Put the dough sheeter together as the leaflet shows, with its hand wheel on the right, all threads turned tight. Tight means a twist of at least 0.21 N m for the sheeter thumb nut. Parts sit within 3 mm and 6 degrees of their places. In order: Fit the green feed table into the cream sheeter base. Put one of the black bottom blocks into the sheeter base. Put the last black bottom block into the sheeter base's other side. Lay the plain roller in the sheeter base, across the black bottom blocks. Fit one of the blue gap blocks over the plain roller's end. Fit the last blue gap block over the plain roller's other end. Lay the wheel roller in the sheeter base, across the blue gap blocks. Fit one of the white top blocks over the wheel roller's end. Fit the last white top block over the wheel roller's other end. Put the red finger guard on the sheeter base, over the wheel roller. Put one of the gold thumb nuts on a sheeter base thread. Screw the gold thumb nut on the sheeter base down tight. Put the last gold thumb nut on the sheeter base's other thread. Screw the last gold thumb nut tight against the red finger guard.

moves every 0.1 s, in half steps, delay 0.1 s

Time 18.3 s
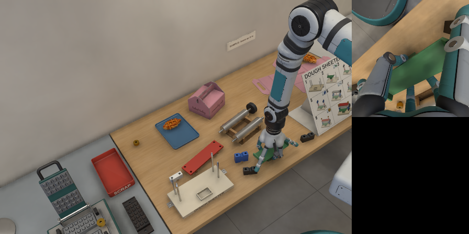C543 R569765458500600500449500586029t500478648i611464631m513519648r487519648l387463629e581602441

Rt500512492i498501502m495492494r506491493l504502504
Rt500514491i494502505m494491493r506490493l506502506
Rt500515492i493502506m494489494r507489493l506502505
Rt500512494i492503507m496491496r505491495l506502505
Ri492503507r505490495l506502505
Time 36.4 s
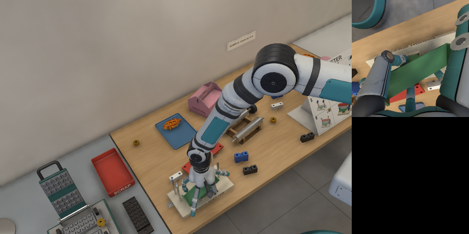C543 R494757413500600500425500567059t500479645i612464629m542558647r488518649l390465632e546608397

R501500496
R500500498
R502502500
R504504501
R504504501
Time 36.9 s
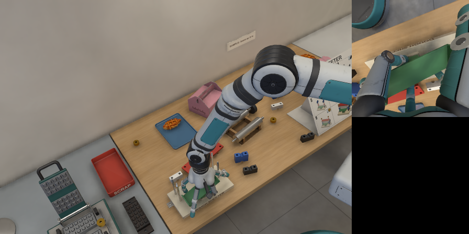C543 R494758413500600500425500567060t500479645i612464629m542558647r488518649l390465632e546609397

R504504501
hold
R502500500
Rt500503502
Rt500506501
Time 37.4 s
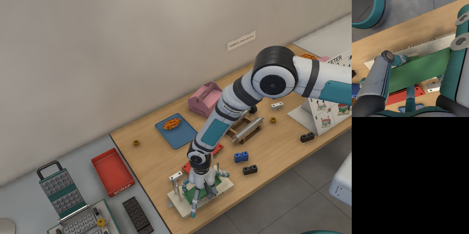C543 R494759413500600500425500567060t500479645i612464629m542558647r488518649l390465632e546609397

hold
Rt500496500r498503500
Rt500495499r497503500
Rt500495499r497503500
Rt500495499r497503500
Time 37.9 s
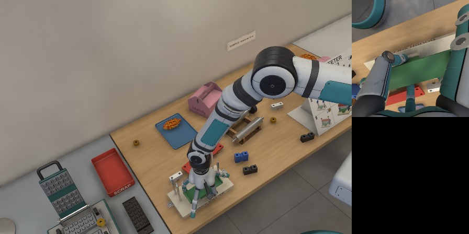C543 R494759413500600500425500567064t500475647i612464629m542558647r486520649l390465632e546610397

Rt500495499r498503500
Rt500495498r498504500
Rt500492500r498503500
Rt500490501r497503500
Rt500489501r497503499
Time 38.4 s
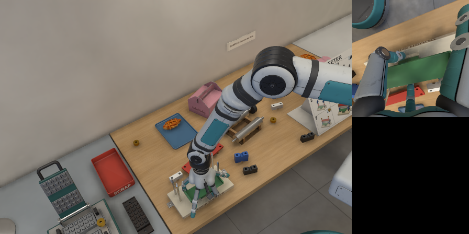C543 R494759413500600500425500567074t500466646i612464629m542558647r483525649l390465632e546610397

Rt500489501r497503499
Rt500489500r497503499
Rt500490500r497503499
Rr498503499
R502496499r498503499
